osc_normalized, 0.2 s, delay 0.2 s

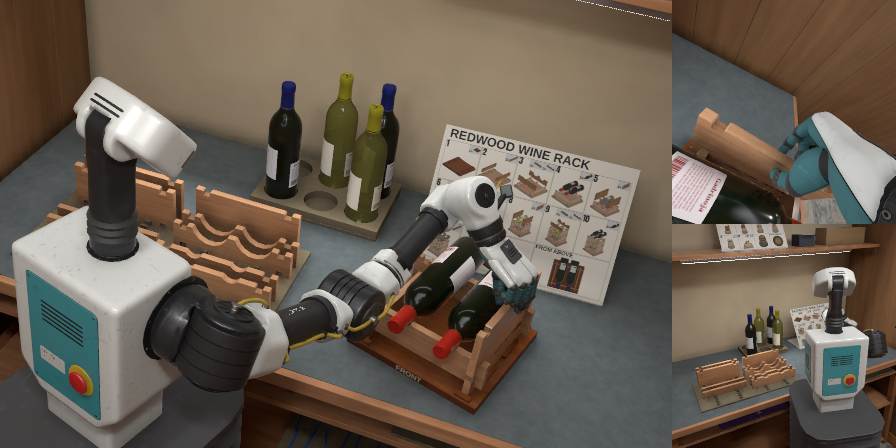R 629 -363 169, 0 -6 -100, -3 -100 6, 11, tips 15 29 125, 16 65 126, 6 44 70, -9 40 62, -21 38 57. Base. Camera -617 -736 1262, 68 42 -61, 59 -80 10

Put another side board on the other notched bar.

[0.002, -0.004, 0.028, 0.000, 0.000, 0.000, 0.77, 0.000, 0.000, 0.000, 0.000, 0.000, 0.000, 0.000, -0.001, 0.009, 0.000, 0.000, 0.006, -0.001, 0.006, 0.004, 0.000, 0.000, 0.000]
